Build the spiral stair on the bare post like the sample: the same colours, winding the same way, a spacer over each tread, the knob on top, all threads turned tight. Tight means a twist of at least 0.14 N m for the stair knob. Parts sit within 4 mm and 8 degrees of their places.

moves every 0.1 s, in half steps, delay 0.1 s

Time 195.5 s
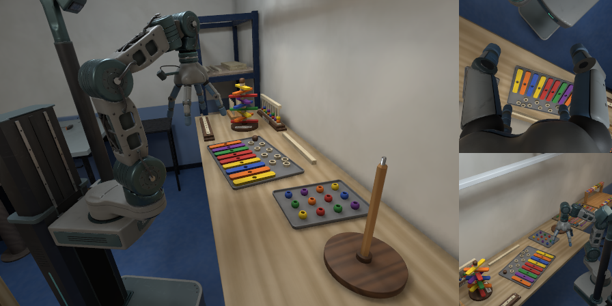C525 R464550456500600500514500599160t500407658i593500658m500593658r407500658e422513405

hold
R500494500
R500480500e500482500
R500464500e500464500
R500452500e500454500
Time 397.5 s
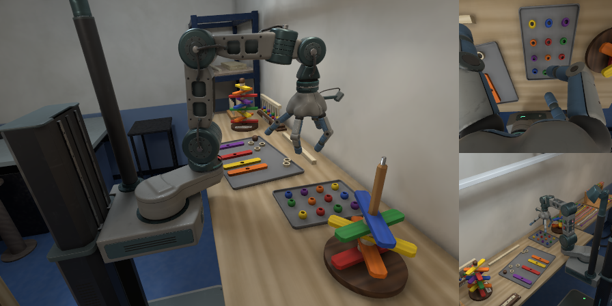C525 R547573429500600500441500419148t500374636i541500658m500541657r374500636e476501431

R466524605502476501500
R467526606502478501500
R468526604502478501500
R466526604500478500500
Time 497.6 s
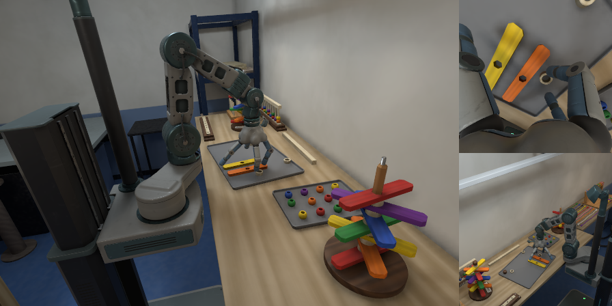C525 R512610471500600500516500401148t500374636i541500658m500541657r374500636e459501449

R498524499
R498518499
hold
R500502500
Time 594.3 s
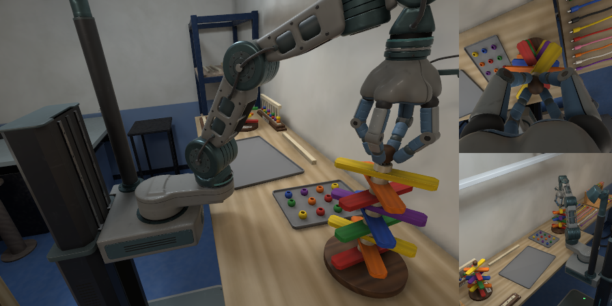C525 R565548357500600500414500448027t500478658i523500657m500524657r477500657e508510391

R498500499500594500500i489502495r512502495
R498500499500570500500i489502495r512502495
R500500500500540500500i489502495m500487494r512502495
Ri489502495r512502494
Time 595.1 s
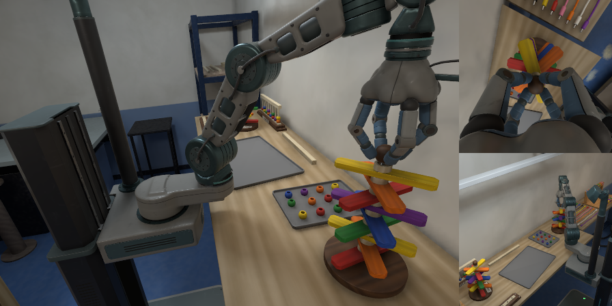C525 R565549357500600500402500519026t500478658i523500657m500524657r477500657e509511392

Ri489502495r512502495
Ri489502495r512502494
Rt500505498i493501497m500492497r507501497
Rt500501500i499500500m500499500r501500500
Rt500498500i502500500m500502500r498500500
R500500500500498500500t500496500i504500500m500504500r496500500
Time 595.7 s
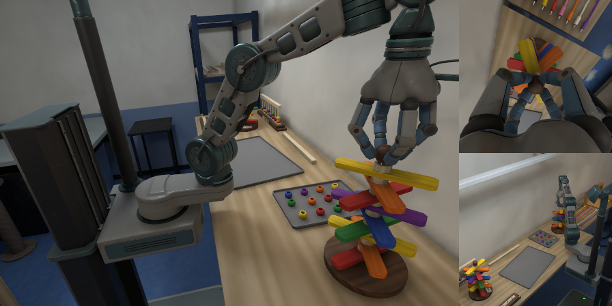C525 R565548357500600500402500519028t500477658i523500657m500524658r476500657e509511392

R500500500500492500500t500495500i505500500m500505500r495500500
R500500500500480500500i503500500
R498498499500466500500t500497500m500501500r499500500
R498498499500454500500
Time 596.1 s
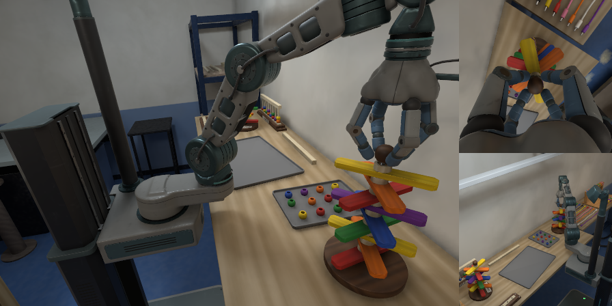C525 R565548357500600500400500509038t500472658i528500657m500529658r471500657e509511392

R500500500500442500500i501500500
R501500503500422500500
R500500500500404500500
R500500500500396500500
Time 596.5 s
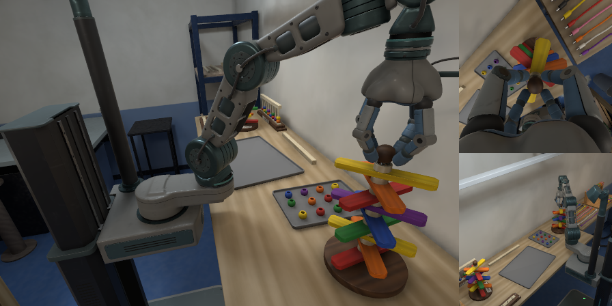C525 R565548357500600500408500462038t500471658i528500657m500529658r472500657e508510391

R500500500500394500500e498498499
R500500500500396500500
R499500502500396500500
R498500499502396501500r499500500
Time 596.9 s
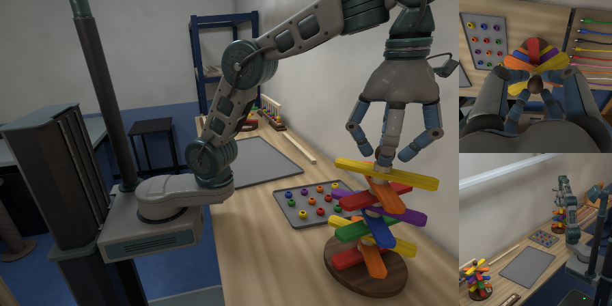C525 R565548357500600500459499409038t500471658i529500657m500528658r472500657e507509391

R500498500502394501500
R502500501500394500500
R500500500500396500500
R498500499500396500500
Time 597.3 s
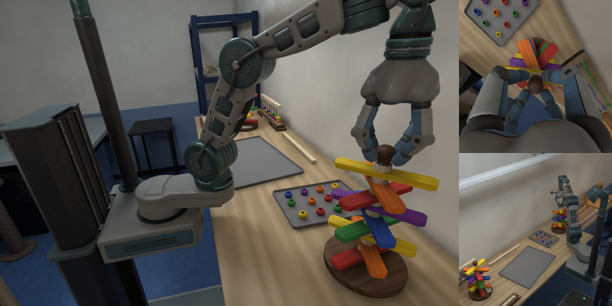C525 R565548357500600500533500406038t500471658i529500657m500528658r471500657e506508389

R500500500500396500500
R500500500500394500500
R500500500502394501500
R500500500502396501500
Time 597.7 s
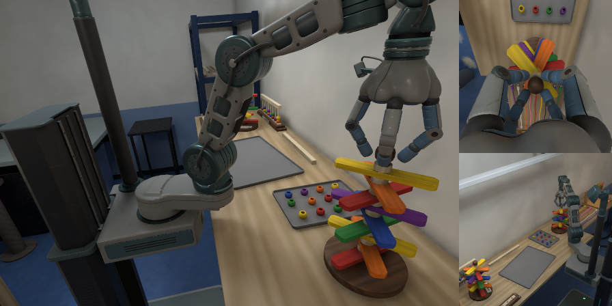C525 R565548357500600499589500454038t500471658i529500657m500528658r471500657e504507388

R500500500500396500500
R500498500500396500500
R500500500500396500500
R500500500500396500500
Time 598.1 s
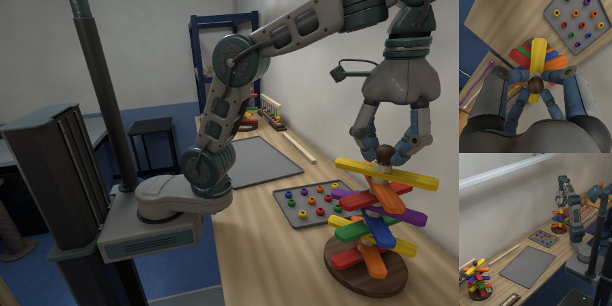C525 R565548357500600500596500527038t500471658i529500657m500528658r471500657e503506385

R500500500500394500500
R500498500500394500500
R500500500500396500500
R500500500500396500500
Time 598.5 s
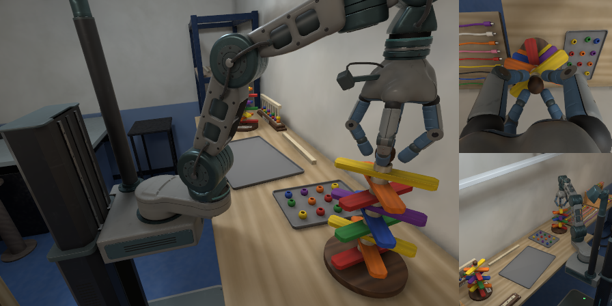C525 R565548357500600500551500586038t500471658i529500657m500528658r471500657e502506382

R500500500500396500500
R500500500500396500500
R500500500502394501500
R500500500502394501500
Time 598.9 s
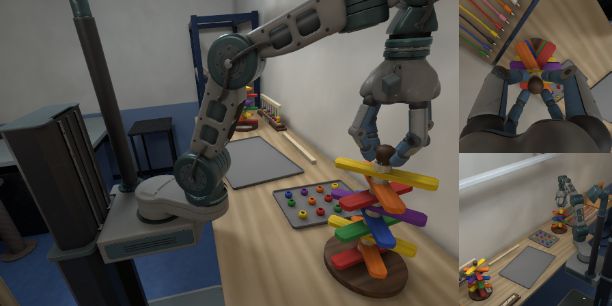C525 R565548357500600500479500598038t500471658i529500657m500528658r471500657e500506379

R500500500501404498500
R500500500501424498500
R498498499500448500500
R500500500500474500500
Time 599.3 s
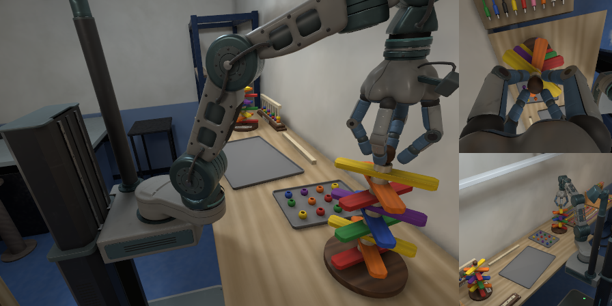C525 R565548357500600500426500567038t500471658i529500657m500528658r471500657e500507377

R500500500500492500500
hold
R500500500
Rt500505499i497500500m500496500r503500500
Rt500506499i495500500m500495500r505500500
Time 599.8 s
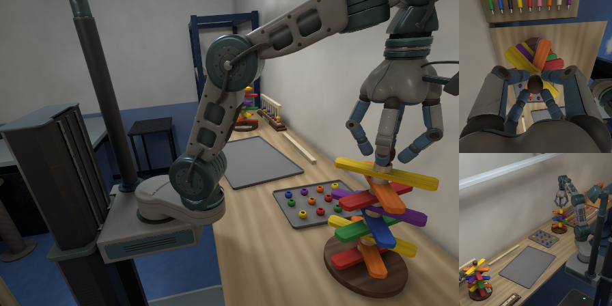C525 R565548357500600500421500561038t500471658i529500657m500528658r471500657e500507376

Rt500506500m500495500
R500500500500502500500t500505500i495500500m500495500r505500500
Rt500499500i495500500m500499500r505500500
Rt500502499i499500500m500498499r501500500
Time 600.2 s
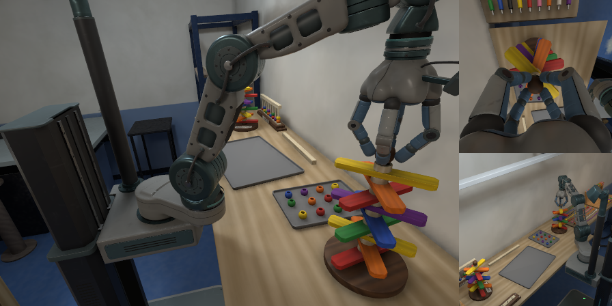C525 R565548357500600500422500562029t500476658i524500658m500524658r475500658e500507376

R502502501500502500500t500505498i495500498m500493497r505500498
R502502501500518500500t500509497i491500495m500488495r510500495
R500500500500540500500t500510496i488500494m500486494r513500494
R499500502500568500500
R499500502500592500500
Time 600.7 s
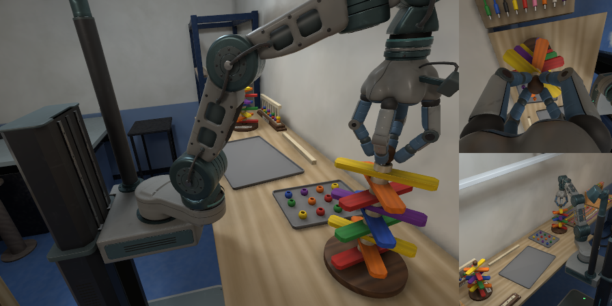C525 R565548357500600500431500572027t500477658i523500657m500524658r477500657e500507377

R500500500500604500500
R502500501500608500500
R502500501500608500500
R502500501500608500500
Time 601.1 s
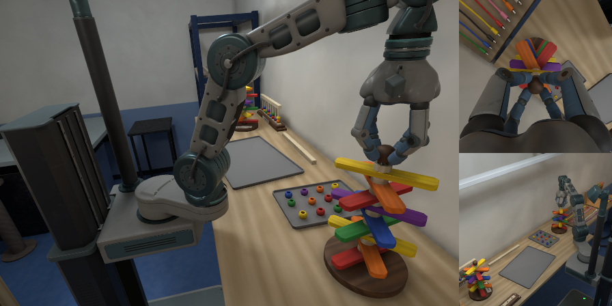C525 R565548357500600500494500600027t500478657i523500657m500523658r477500657e500506380

R502500501500608500500
R502500501499608502500
R502500501499608502500
R502500501500608500500
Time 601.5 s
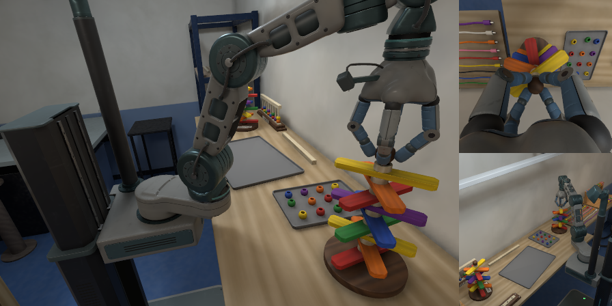C525 R565549357500600500566500575027t500477657i523500657m500523658r477500657e502506383

R502500501500608500500
R502500501500608500500
R502500501500608500500
R500500500500606500500
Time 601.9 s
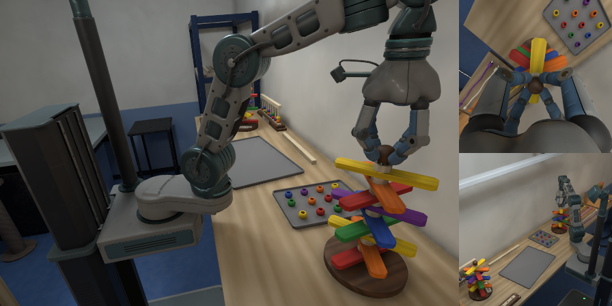C525 R565549357500600500600500508027t500477657i523500657m500523658r477500657e503507385

R500500500500606500500
R500500500500608500500
R500500500500608500500
R501500498500608500500
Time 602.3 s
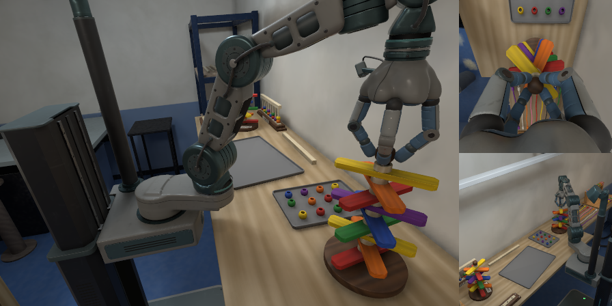C525 R565549357500600500577500436027t500478657i523500657m500523658r477500657e504507388

R500500500500608500500
R500500500500608500500
R500500500500608500500
R500500500500608500500
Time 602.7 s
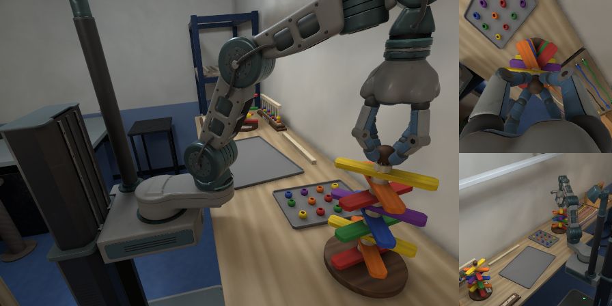C525 R565549357500600500510500400027t500478657i523500657m500523658r477500657e506508389

R500500500500608500500
R500500500500608500500
R500500500499608502500
R500500500499608502500
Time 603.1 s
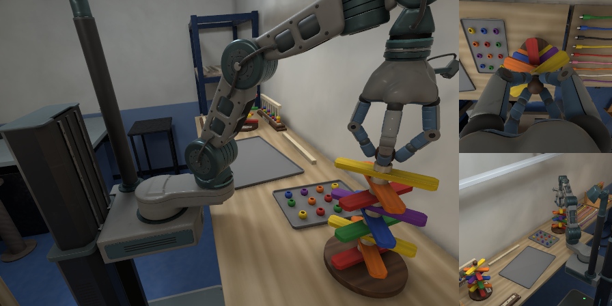C525 R565549357500600501437500422027t500478657i523500657m500523658r477500657e507509391

R500500500500606500500
R500500500498606499500
R500500500498590499500
R500500500500568500500
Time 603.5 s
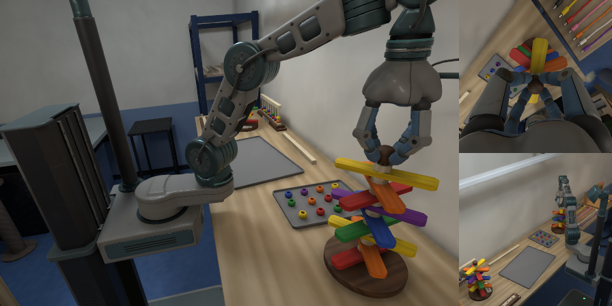C525 R565549357500600500401500488027t500478657i523500657m500523658r477500657e508510392

R500500500500540500500
R500500500500516500500
hold
hold
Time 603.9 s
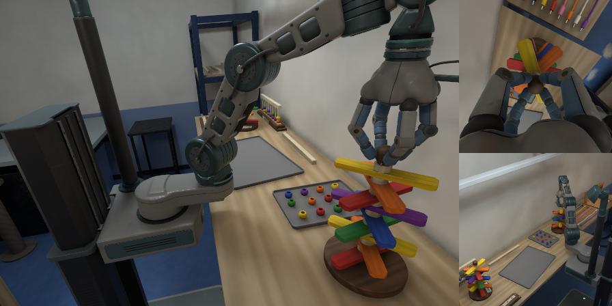C525 R565549357500600500402500521027t500478657i523500657m500523658r477500657e508510392

Rt500507497i490500496m500489495r510500495
Rt500503499i496500498m500495498r504500498
R500500500500498500500t500499500i501500500m500501500r499500500
R499500502500496500500t500497500i503500500m500503500r497500500
R499500502500484500500t500495500i505500500m500505500r495500500e503504504
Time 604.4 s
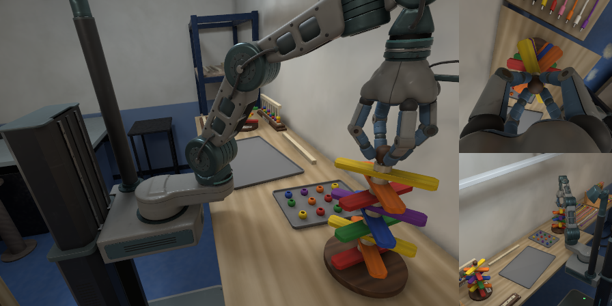C525 R565549357500600500402500520029t500476658i524500657m500525658r475500657e508510392

R499500502500468500500r496500500
R500500500500456500500i502500500r498500500
R500500500500448500500
R500500500500428500500
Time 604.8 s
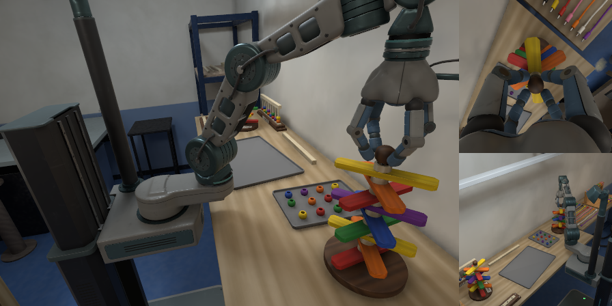C525 R565549357500600500400500496038t500472658i528500657m500529658r472500657e508511392

R500500500500408500500
R500500500500398500500i501500500
R500500500500396500500
R500500500500394500500
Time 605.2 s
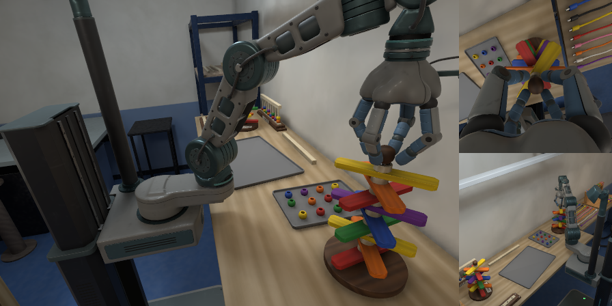C525 R565549357500600500423500436038t500472658i528500657m500529658r472500657e508510392

R500500500500394500500
R500500500500396500500
R500500500500396500500
R500500500500394500500
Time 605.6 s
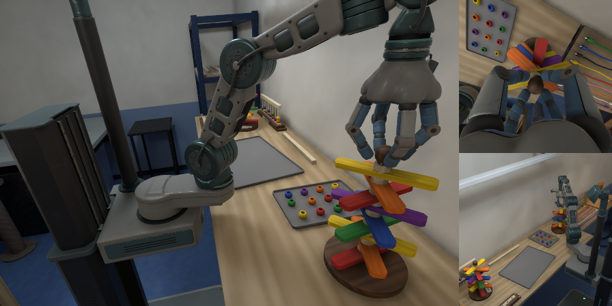C525 R565549357500600500488500401038t500472658i529500657m500529658r472500657e506508390

R498500499502394501500
R498498499502396501500
R500500500500396500500
R500500500500396500500
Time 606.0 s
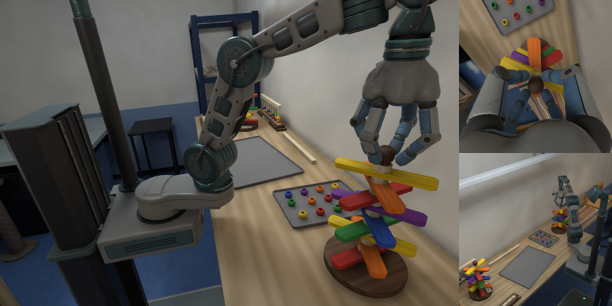C525 R565549357500600500560500420038t500472658i529500657m500529658r472500657e505507388

R500500500500394500500
R500500500500394500500
R500500500500396500500
R500500500500396500500e498498495
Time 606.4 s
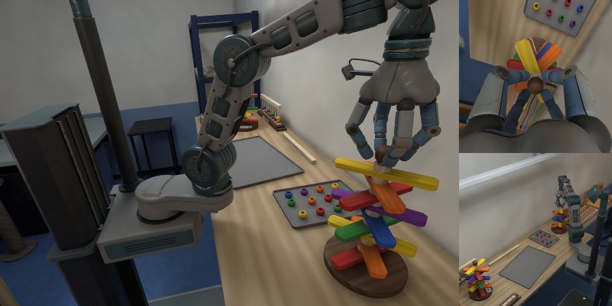C525 R565549357500600500599500483038t500472658i529500657m500529658r472500657e503507386

R500500500500396500500
R501500503500394500500
R500498500500394500500
R499500497500396500500
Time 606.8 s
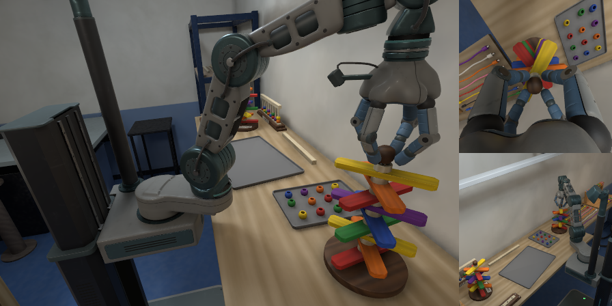C525 R565549357500600500583500556038t500472658i529500657m500529658r472500657e502506385

R500500500500396500500
R500500500500396500500
R500500500500394500500
R500500500500394500500m500499500
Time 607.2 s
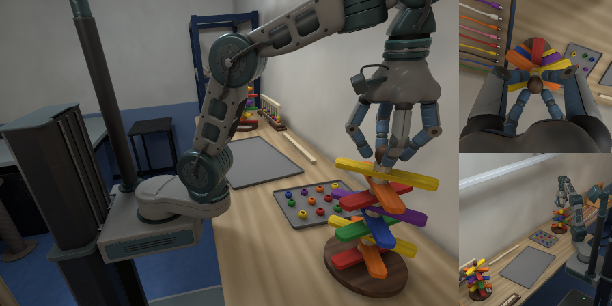C525 R565549357500600500523500597038t500472658i529500657m500529658r472500657e501506382

R500500500500396500500
R500500500500396500500
R500500500500398500500
R500498500500416500500
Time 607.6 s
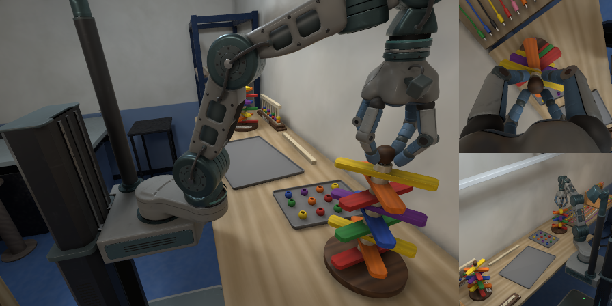C525 R565549357500600500450500586038t500472658i529500657m500528658r472500657e500506379

R500498500500440500500
R500500500500466500500
hold
hold
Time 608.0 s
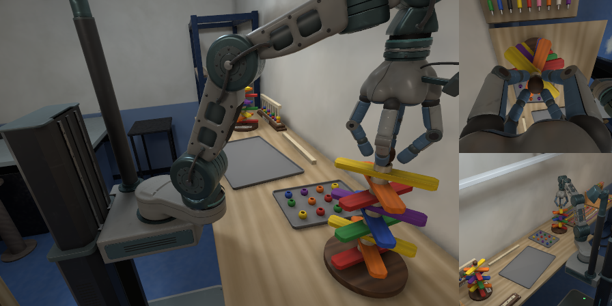C525 R565549357500600500421500561037t500472658i529500657m500528658r472500657e500507377

hold
Rt500506500i495500500m500494500r505500500
R500500500500502500500
Rt500506500m500494500r505500500
R500498500500502500500t500501499i495500500m500499499r505500500
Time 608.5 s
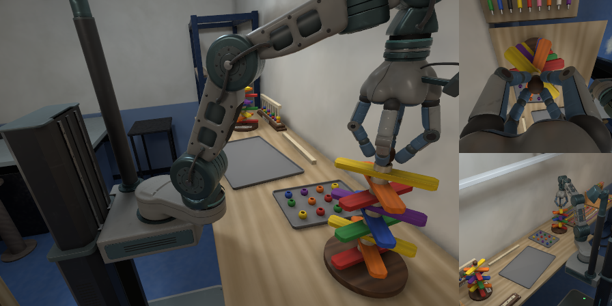C525 R565549357500600500422500562030t500476658i525500657m500524658r475500657e500507377

Rt500502499i499500500m500497499r501500500
R499500502500506500500t500505498i495500498m500492497r505500498
R499500502500522500500t500509497i490500495m500487495r510500495
R500498500500544500500t500510496i488500494m500486494r512500494
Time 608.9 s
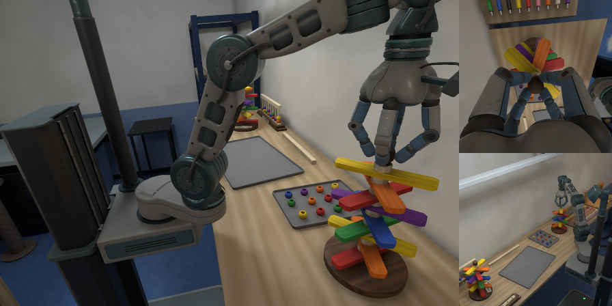C525 R565549357500600500424500565028t500476658i524500658m500523658r477500658e500507377

R500498500500574500500
R500498500500596500500
R500498500500604500500
R499498502500606500500
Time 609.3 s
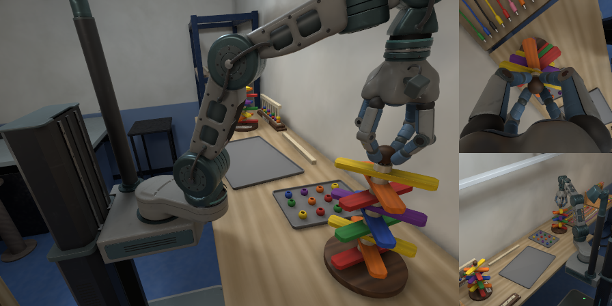C525 R565549357500600500470500595027t500477658i523500657m500523658r477500657e500506379

R499498502500608500500
R499498502500608500500
R499498502500608500500
R499498502500608500500
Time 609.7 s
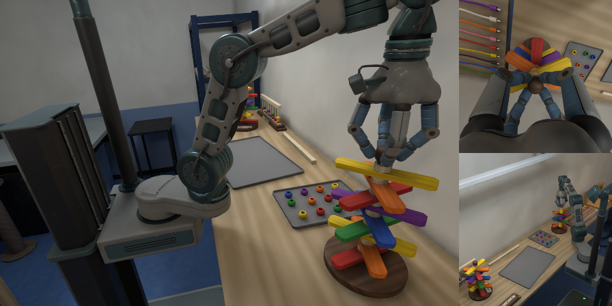C525 R565549357500600500545500589027t500477658i523500657m500523658r477500657e501506382

R499498502499608502500
R499498502499606502500
R499498502500606500500
R499498502500608500500
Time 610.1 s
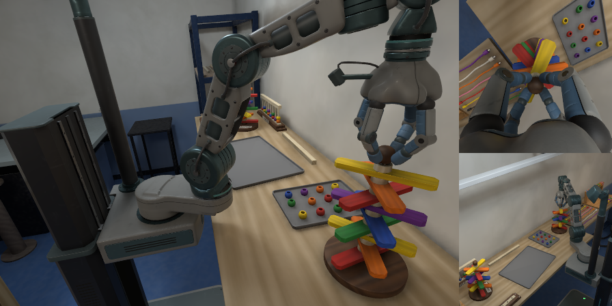C525 R565549357500600500595500533027t500477658i523500657m500523658r477500657e502506385

R499498502500608500500
R499498502500608500500
R499498502500608500500
R500498500500608500500
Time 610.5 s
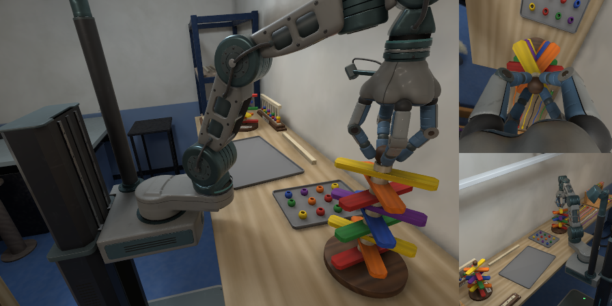C525 R565549357500600500590500457027t500477658i523500657m500523658r477500657e504507387

R500498500500608500500
R499498502500608500500
R499498502500608500500
R500498500500606500500
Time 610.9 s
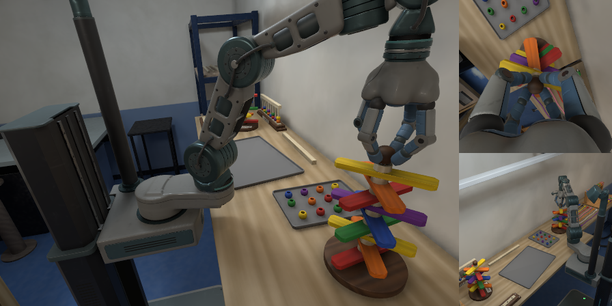C525 R565549357500600500534500406027t500477658i523500657m500523658r477500657e505508389

R500498500500606500500
R500498500500608500500
R500498500500608500500
R500498500500608500500
